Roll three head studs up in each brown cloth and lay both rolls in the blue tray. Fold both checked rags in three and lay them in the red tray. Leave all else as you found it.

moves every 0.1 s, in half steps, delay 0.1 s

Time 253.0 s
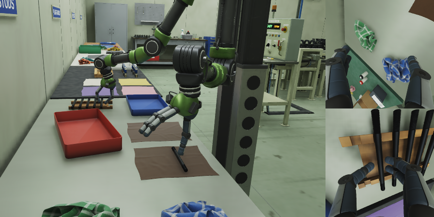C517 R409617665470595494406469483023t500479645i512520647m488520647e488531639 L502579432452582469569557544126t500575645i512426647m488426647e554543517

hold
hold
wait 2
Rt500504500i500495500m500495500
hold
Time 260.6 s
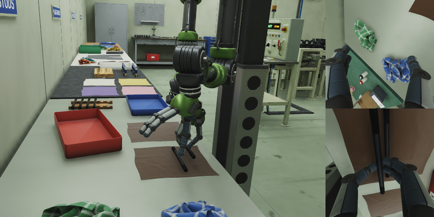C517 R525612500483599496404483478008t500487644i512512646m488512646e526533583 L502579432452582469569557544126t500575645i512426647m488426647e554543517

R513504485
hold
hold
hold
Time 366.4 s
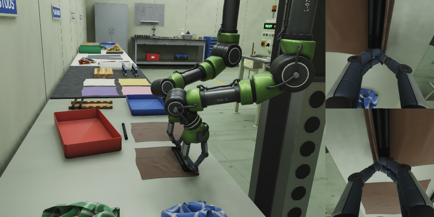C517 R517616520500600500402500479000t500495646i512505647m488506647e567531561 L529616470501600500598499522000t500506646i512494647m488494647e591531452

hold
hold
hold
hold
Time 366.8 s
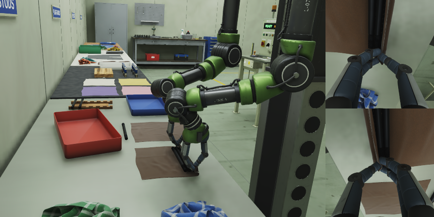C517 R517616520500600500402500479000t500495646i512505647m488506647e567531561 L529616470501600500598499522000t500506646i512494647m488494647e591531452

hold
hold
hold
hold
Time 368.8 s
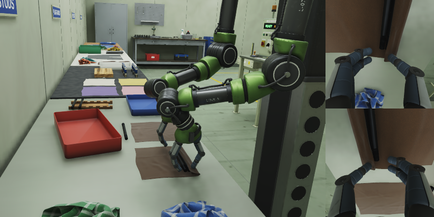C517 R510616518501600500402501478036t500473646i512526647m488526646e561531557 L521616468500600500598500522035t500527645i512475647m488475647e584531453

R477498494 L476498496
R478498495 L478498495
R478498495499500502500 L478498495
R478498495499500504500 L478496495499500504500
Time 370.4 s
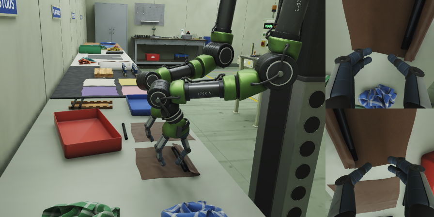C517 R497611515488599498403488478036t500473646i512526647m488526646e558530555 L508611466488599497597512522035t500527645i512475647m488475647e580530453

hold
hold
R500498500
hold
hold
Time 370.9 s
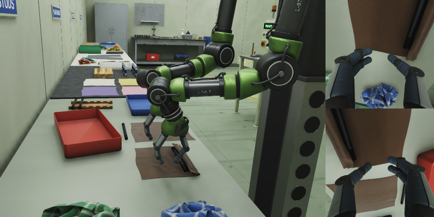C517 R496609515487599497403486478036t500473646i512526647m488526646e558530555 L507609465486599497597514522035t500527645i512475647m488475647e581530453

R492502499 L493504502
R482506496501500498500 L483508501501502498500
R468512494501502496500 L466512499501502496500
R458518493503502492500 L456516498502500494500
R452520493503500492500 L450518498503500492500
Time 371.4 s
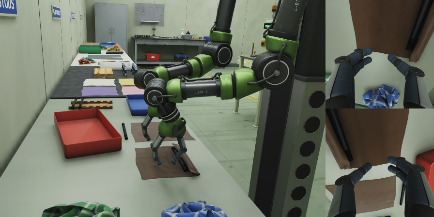C517 R493610514488599497403488479036t500473646i512526647m488526646e555530554 L504611465488599497597513521035t500527645i512475647m488475647e578530453

R454520493503500492500 L453520497503500492500
R458518494503500492500 L457518496503500492500
R464516494501500492500 L461516496503500492500
R470516496 L465516497503500492500
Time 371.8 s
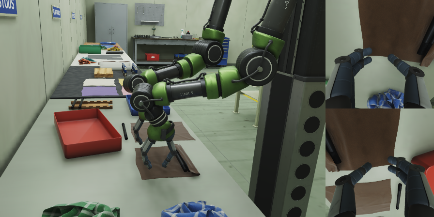C517 R485614513492600499403492479036t500473646i512526647m488526646e546528549 L496614465492600498597508521035t500527645i512475647m488475647e566528454

R473516498500500494500 L470516496501500492500
R478518497502500494500 L475518498501500492500
R480518496502500494500 L480518498501500492500
R486518498502500494500 L484518497502500494500
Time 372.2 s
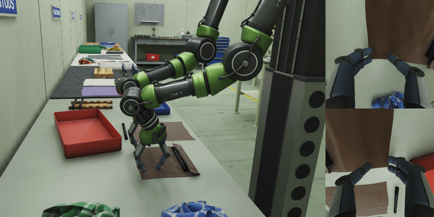C517 R481617513496600499402496479036t500473646i512526647m488526646e537525546 L491617464496600499598504521035t500527645i512475647m488475647e556525455

R490518499502500494500 L489518496502500494500
R494514498 L492516497
R496510499501500496500 L496512499501500496500
R500506500
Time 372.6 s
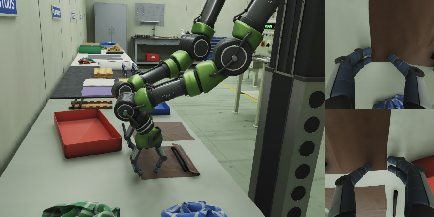C517 R479620512499600500402499479036t500473646i512526647m488526646e530522542 L489620464500600500598500521035t500527645i512475647m488475647e547521455

hold
hold
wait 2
R502500501 L502500501
L502502501
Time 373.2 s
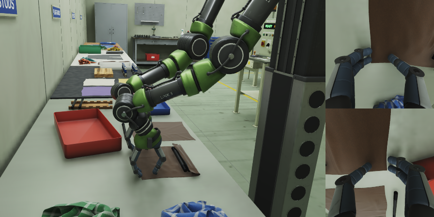C517 R479620512500600500402500479036t500473646i512526647m488526646e529522542 L489620464500600500598500521035t500527645i512475647m488475647e546520455

R502502501
L503502499
L504504499
R503500499 L504504499
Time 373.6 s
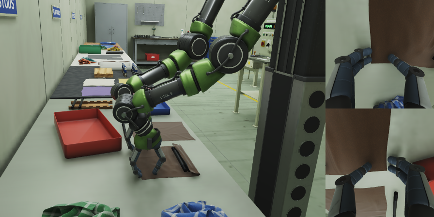C517 R479621512500600500402500479036t500473646i512526647m488526646e529522542 L489621464500600500598500521035t500527645i512475647m488475647e545520455

R503502499 Lt500499500
hold
Rt500501500
hold
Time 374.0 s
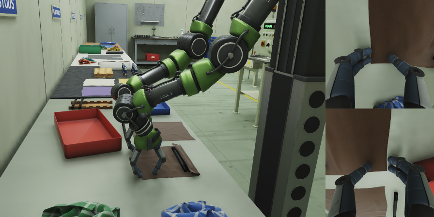C517 R479621512500600500402500479036t500473645i512526647m488526646e529521541 L489621464500600500598500521035t500527645i512474647m488474647e545520455

hold
R502500501t500505500i500495500m500496500 Lt500495500i500505500m500505500
R504500501 L506502500
R508500503t500505500i500495500m500496500 L510502501i500505500
R509500503t500505500i500495500m500496500 L512502502t500496500i500505500m500505500
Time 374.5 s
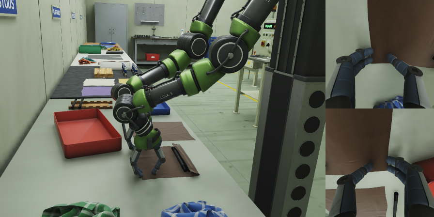C517 R479621512500600500402500479028t500477645i512522647m488523646e529521541 L489621464500600500598500521028t500523645i512478646m488478646e545520455

R512502502i500495500m500496500 L514502502t500496500i500505500m500505500
R512502502t500504500i500495500m500496500 L514502502t500496500i500505500
R510502501t500504500i500495500m500496500 L512502502t500496500i500505500m500505500
R509502503t500504500i500495500m500496500 L512502502t500496500i500505500m500505500
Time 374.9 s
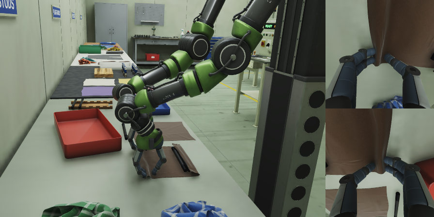C517 R481621512500600500402500479017t500483645i512516647m488518646e531522542 L491621464500600500598500521017t500517645i512484646m488483646e548521455

R509502503t500504500i500495500m500496500 L512502502t500497501i500505500
R511502504t500504500i500495500m500496500 L512502502t500497501i500505500m500504500
R511502504i500495500m500496500 L512504502t500496500i500505500m500504500
R512502502t500504501i500495500m500496500 L512504502t500496500i500505500m500504500
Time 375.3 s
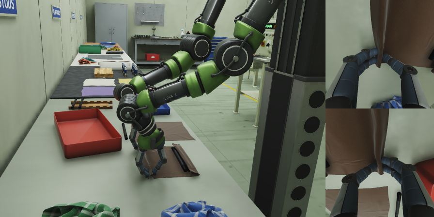C517 R482621513500600500402500479008t500487645i512511647m488514646e532523543 L492621464500600500598500521007t500513645i512489646m488487646e549522455

R509502503t500503501i500495500m500496500 L510502501t500496500i500505500m500504500
R508502503t500503501i500495500m500495500 Lt500497501i500505500m500504500
Rt500504500i500495500m500495500 Lt500497501i500505500m500504500
R504504501t500504500i500495500m500495500 L504504501t500496500i500505500m500504500
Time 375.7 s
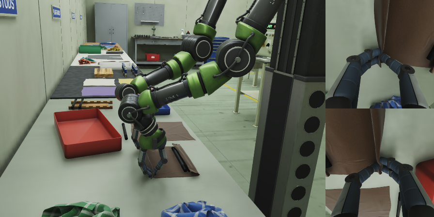C517 R483621513500600500402500479000t500492645i512506647m488509647e533524543 L493621465500600500598500521000t500508645i512494647m488492646e550522455

R502504501t500505500i500494500m500495500 Lt500495500i500505500m500505500
R502504501t500500499m500495500 L504504501t500500499m500505500
Ri500498499m500494500 Li500502499m500505500
Rt500507497i500494497m500496498 Lt500493497i500506497m500504498
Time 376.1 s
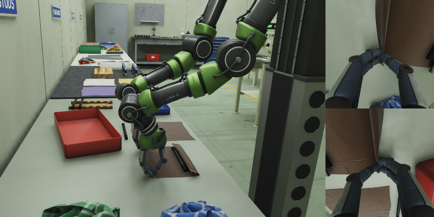C517 R483621513500600500402500479000t500491646i512505648m488505647e533524543 L493621465500600500598500521000t500508646i512496648m488495647e551522455

Rt500516493i500488494m500491494 L504504499t500484494i500511495m500509495
Rt500523489i500482491m500486492 Lt500477488i500517491m500515491
Rt500524487i500480490m500483491 Lt500476487i500519490m500517491
hold
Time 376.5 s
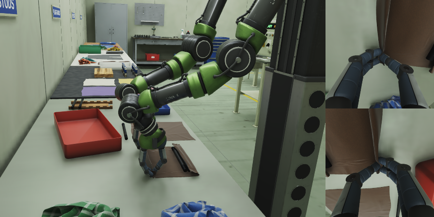C517 R483621513500600500402500479000t500493645i512504647m488505647e533524543 L493621465500600500598500521000t500507645i512496647m488496647e551523455

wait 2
R504502501 L504502499
R504496501499500502500 L504496499
R506488502 L506488500497500501500
R509476503499500504500 L510476501497500503500
R511466504500500506500 L514466502497500508500
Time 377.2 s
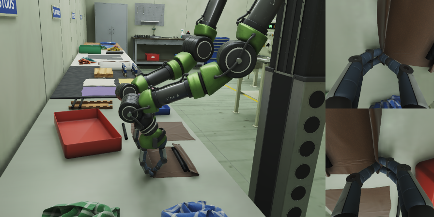C517 R483620513499600500402499479000t500493645i512504647m488505647e536525544 L493620465500600500598500521000t500507645i512496647m488496647e553524455

R517460506499500508500 L518462504497500508500
R520462504499500508500 L522462505499500510500
R523462506499500510500 L526462504497500509500
R528464505497500509500 L528464505498500512500
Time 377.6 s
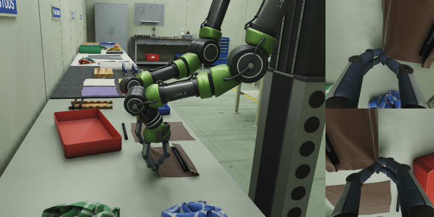C517 R485615513495600499402495479000t500493645i512504647m488505647e541527547 L496615465496600499598504521000t500506645i512496647m488496647e560526455

R532468506496500511500 L532466506496500511500
R535470507496500511500 L534470507498500512500
R537474508499500510500 L538474506497500509500
R540476507499500510500 L538476506499500510500
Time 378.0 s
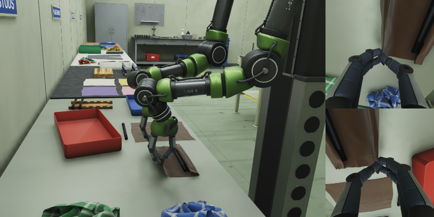C517 R490609514489599497403488479000t500493645i512504647m488505647e553530553 L501609466489599497597511521000t500506645i512496647m488496647e573529454

R540480507499500508500 L540480507
R540482507497500508500 L540482507498500506500
R540482507498500506500 L542484507498500506500
R542484507498500506500 L542484507498500506500
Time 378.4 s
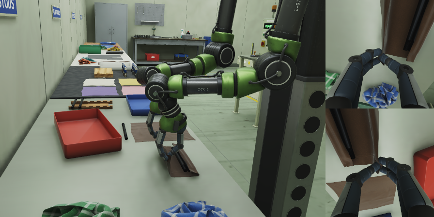C517 R496606515485599497404484479000t500493645i512504647m488505647e560531557 L507606467485599496597515521000t500506645i512496647m488496647e581531453

R544484508 L544484508
R546486509499500504500 L544486508500500506500
R546488509499500504500 L544488508
R546492509498500506500 L544490508498500506500
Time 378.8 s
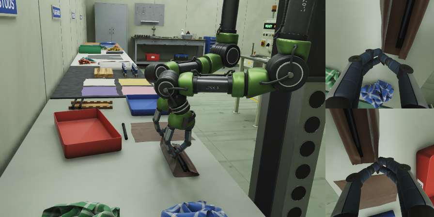C517 R502604516483598496404482479000t500493645i512504647m488505647e565531560 L512604469483598496596518521000t500506645i512496647m488496647e587531452

R544494508 L546494509499500504500
R544496508 L544496508
R544498508500500500500 L544500508500500500500
R544502508501500496500 L544502508501500496500
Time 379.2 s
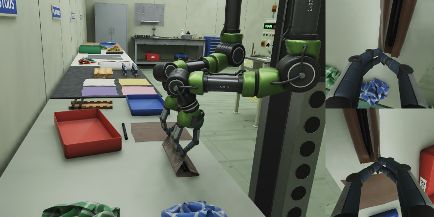C517 R508603518480598495404480479000t500493645i512504647m488505647e572531564 L519603470481598495596520521000t500506645i512496647m488496647e595531451

R543504510502500494500 L544504508502500494500
R543508510502500494500 L544506508502500494500
R543510510502500494500 L544508508502500494500
R544512508502500494500 L544512508502500494500
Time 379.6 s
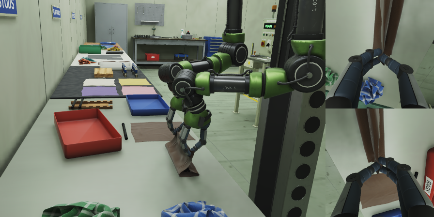C517 R515604519483598496404482479000t500493645i512504647m488505647e575530567 L525604471483599496596517521000t500506645i512496647m488496647e599530450

R544512508501500492500 L544514508503500492500
R544514508 L541514509503500492500
R542516507501500492500 L541516509501500492500
R540516507 L542516507500500494500
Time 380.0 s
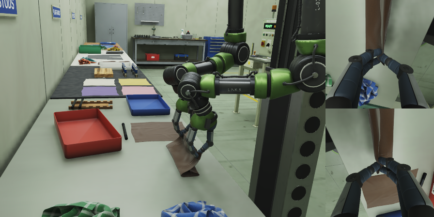C517 R521606520486599497403486479000t500493645i512504647m488505647e578530569 L532606472487599497597513521000t500506645i512496647m488496647e603530448

R538516506503500492500 L540518507501500492500
R537518508503500492500 L538518506503500492500
R538520506503500491500 L538520506503500491500
R538524506501500490500 L538522506503500491500
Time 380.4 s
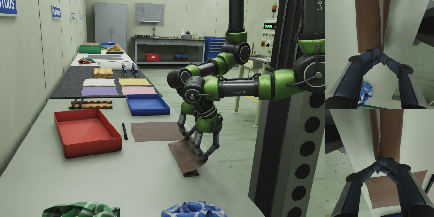C517 R528609521491600498403491479000t500493645i512504647m488505647e580529572 L538609474492600498597509521000t500506645i512496647m488496647e605529447

R536526506502500488500 L536526506503500491500
R532528506502500488500 L532528506504500489500
R527532507501500490500 L526532504503500491500
R522534505501500492500 L522534505501500492500
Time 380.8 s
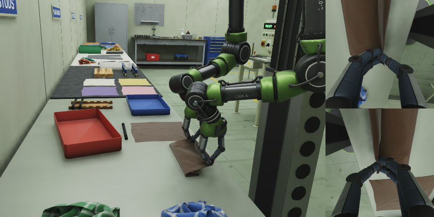C517 R533613522496600499402496479000t500493645i512504647m488505647e580529572 L543613475497600499598504521000t500506645i512496647m488496647e606529447

R516532503502500494500 L516532503500500494500
R510526501501500496500 L512526502
L506516500
R504508501 L504508501501500498500
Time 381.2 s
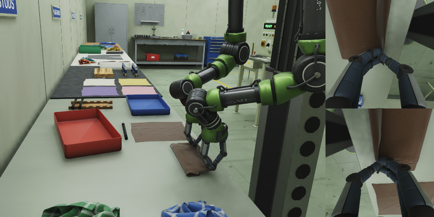C517 R535618523499600500402499479000t500493645i512504647m488505647e579529571 L545618475500600499598500522000t500506645i512496647m488496647e605530447

hold
hold
hold
R502500501t500522488i500481490m500483491 Lt500478488
Rt500513492i500489493m500491494 Lt500487492i500510494m500509494
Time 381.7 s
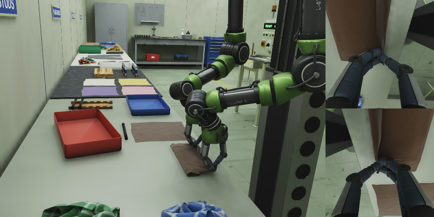C517 R535618523500600500402500479000t500493645i512504647m488505647e578529571 L546619475501600500598500522000t500506645i512496647m488496647e604530447

Rt500496498i500507498m500506498 Lt500504498i500494498m500493498
Rt500485500i500518500m500517500 Lt500514500i500482500m500485500
Rt500481501i500519500m500519501 Lt500519501i500481500m500481501
Rt500485502 Lt500515502
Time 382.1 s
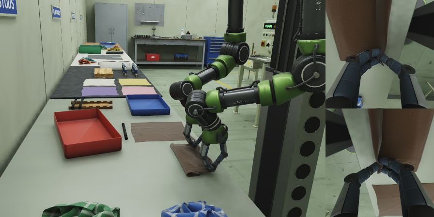C517 R535619523500600500402500479012t500485644i512514646m488514646e578529571 L546619475501600500598499522010t500514644i512486646m488487646e604530447

Rt500494501i500506500m500506500 Lt500507501i500494500m500493500
Rm500501500 Lm500498500
hold
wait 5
R502490501499500502500t500492500i500509500m500509500 L502492501499500502500
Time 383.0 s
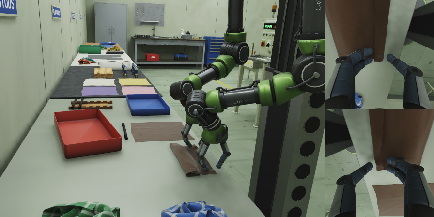C517 R535619523500600500402500479030t500476646i512523646m488523646e578529571 L546619475501600500598499522031t500524646i512477646m488477646e604530447

R502478501498498506500t500488500i500512500m500513500 L503484503498500506500
R502464501497498509500m500511500 L503470503497500509500
R502454501498498512500 L504462501498500512500
R502456501498500512500 L503458499498500512500
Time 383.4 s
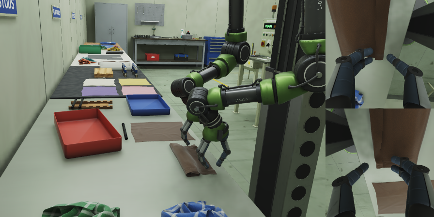C517 R535615523497600499402497478052t500465646i512534646m488534646e580529572 L546616475498600499598503521031t500524646i512477646m488477646e606529446

R503464499499500510500 L501458496500500513500
R501478496500500506500 L499460489499500515500
R502488494 L496462482501500515500
R499494489501500503500 L489464469501500517500
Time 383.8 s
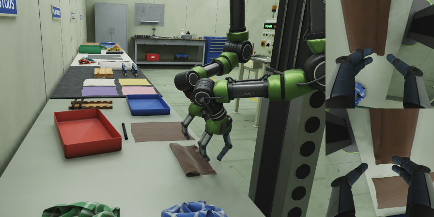C517 R535610522492600499403492478054t500464646i512535646m488535646e583528576 L546609475490600498597510521031t500524646i512477646m488477646e611528444

R495496484 L484466459501498517500
R490498478501500503500 L478468444500498519500
R487498475 L476468433499498521500
R483500467499500502500 L477470417498498520500
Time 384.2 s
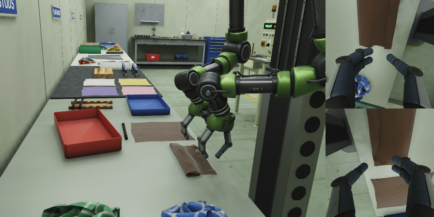C517 R534609520491600499403491478054t500464646i512535646m488535646e581528575 L543604468481598499596518522031t500524646i512477646m488477646e617526445

R481500462 L480470407495498522500
R476504456 L488472395492500518500
R474506451 L497476389490500518500
R469508446498500499500 L509480398490502511500
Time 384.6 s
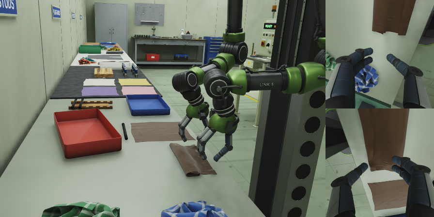C517 R531610514490599499403490478054t500464646i512535646m488535646e577529572 L539600453471596497593529522031t500524646i512477646m488477646e623525451

R467510441 L514486414491500508500
R465512434499500497500 L512490445492500504500
R462514429499500496500 L508496471
R467512434500500494500
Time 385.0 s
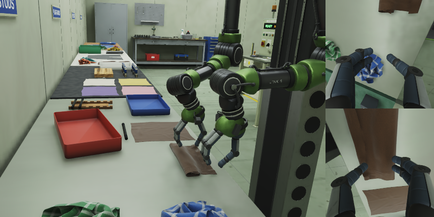C517 R526611505491600499403491478054t500464646i512535646m488535646e570531565 L541597441467594494592534521031t500524646i512477646m488477646e625523460

R471510446 L503500497
R482506465
hold
hold
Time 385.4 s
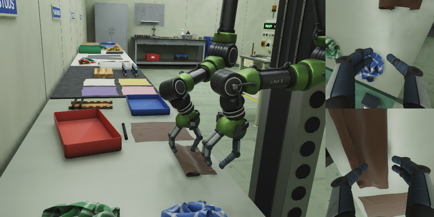C517 R522613496493600499403493478054t500464646i512535646m488535646e562531556 L541597440467594493592534521031t500524646i512477646m488477646e626523461

hold
hold
hold
R500504500501500498500
R500510500
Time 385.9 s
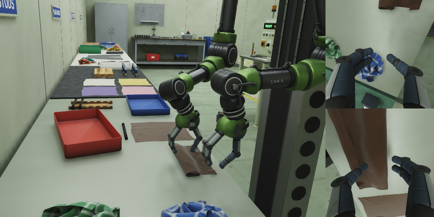C517 R522613496493600499403493478054t500464646i512535646m488535646e562531555 L541597440467594493592534520031t500524646i512477646m488477646e626523461

R498518499501500496500
R500524500500500494500
R500528500501500492500
R500528500501500492500
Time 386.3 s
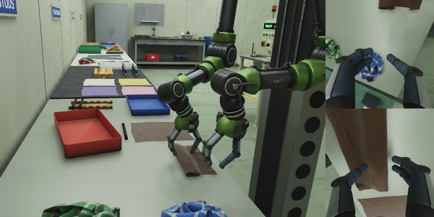C517 R521616496495600499403495478054t500464646i512535646m488535646e560531554 L541597440467594493592534521031t500524646i512477646m488477646e626523461

R498524499503500492500
R500520500502500494500
hold
hold
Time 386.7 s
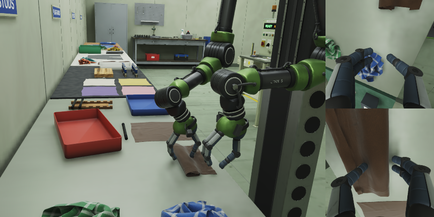C517 R521620496499600500402499478054t500464646i512535646m488535646e557530551 L541597440467594493592534521031t500524646i512477646m488477646e626523461

R502502501
hold
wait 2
Rt500505500i500495500m500495500
hold
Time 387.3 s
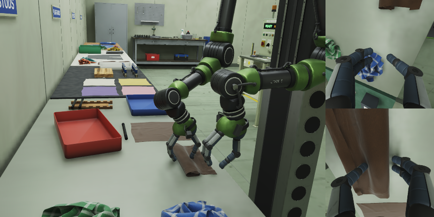C517 R521620495500600500402500478054t500464646i512535646m488535646e557530550 L541597440467594493592534521031t500524646i512477646m488477646e626523461

Rt500505500i500495500m500495500
Rt500505500i500495500m500495500
Rt500505500i500495500m500495500
Rt500505500i500495500m500495500
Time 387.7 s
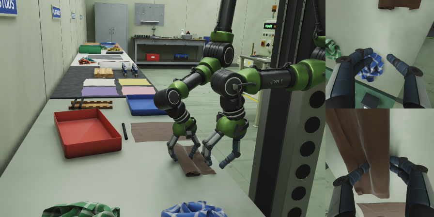C517 R521620495500600500402500478044t500469646i512530646m488530646e557530550 L541597440467594493592534521031t500524646i512477646m488477646e626523461

Rt500506500i500495500m500495500
Rt500501500i500495500m500495500
Rt500501499i500494500m500494500
hold
Ri500493499m500493499
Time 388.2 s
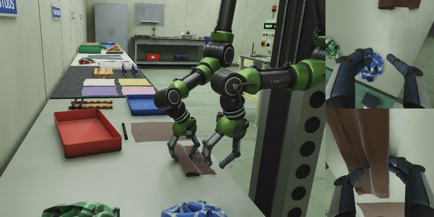C517 R521620495500600500402500478041t500468646i512526647m488526647e557530550 L541597440467594493592534521031t500524646i512477646m488477646e626523461

Rt500501499i500493499m500493499
Ri500493499m500493499
Rt500501500i500493499m500493499
Rt500501500i500493499m500493499
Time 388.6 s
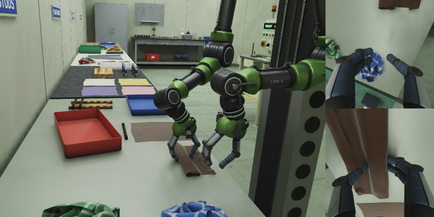C517 R521620495500600500402500478041t500466646i512524647m488524647e557530550 L541597440467594493592534521031t500524646i512477646m488477646e626523461

Rt500501500
Ri500493499m500493499
Rt500501499
Ri500493499m500493499
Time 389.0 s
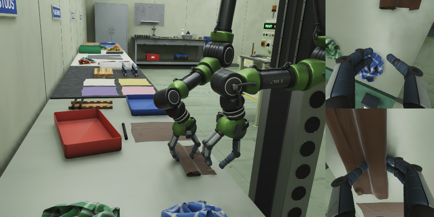C517 R521620495500600500402500478041t500463646i512521647m488521647e557530550 L541597440467594493592534521031t500524646i512477646m488477646e626523461

Rt500501500i500493499m500493499
Rt500501500m500493499
Rt500501500i500493499m500493499
Rt500501500i500493499m500493499
